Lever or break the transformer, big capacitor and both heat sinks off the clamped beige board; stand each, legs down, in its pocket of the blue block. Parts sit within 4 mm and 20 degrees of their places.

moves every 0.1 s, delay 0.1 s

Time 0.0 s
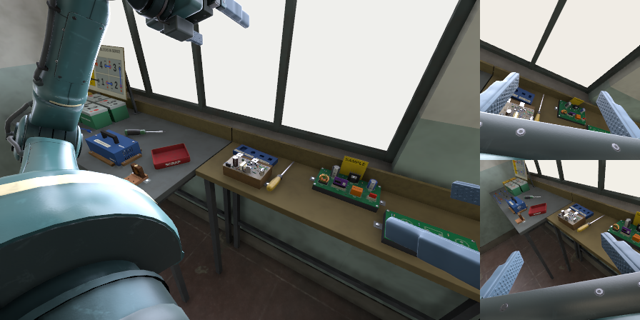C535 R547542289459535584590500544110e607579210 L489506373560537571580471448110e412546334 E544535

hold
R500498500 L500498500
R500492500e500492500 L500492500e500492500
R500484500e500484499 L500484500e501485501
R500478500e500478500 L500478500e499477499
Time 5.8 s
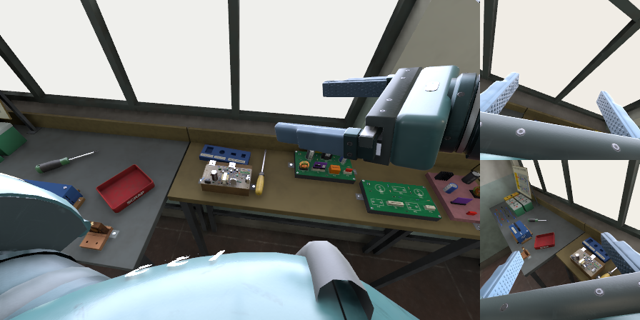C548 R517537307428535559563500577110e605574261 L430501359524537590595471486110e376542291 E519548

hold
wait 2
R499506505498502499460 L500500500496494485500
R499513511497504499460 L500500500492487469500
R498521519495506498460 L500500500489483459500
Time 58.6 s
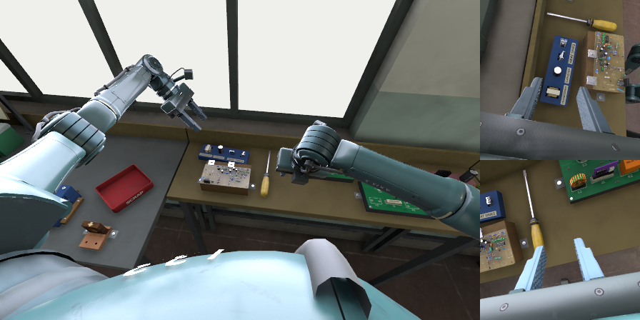C548 R533615339502591541598507481040e595567275 L466610390559579487479500402050e420565323 E519548

hold
hold
hold
hold
hold
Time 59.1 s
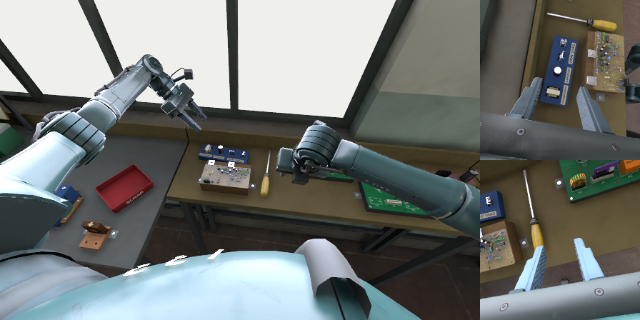C548 R533615339502591541598507481040e595567275 L466610390559579487479500402050e420565323 E519548

done
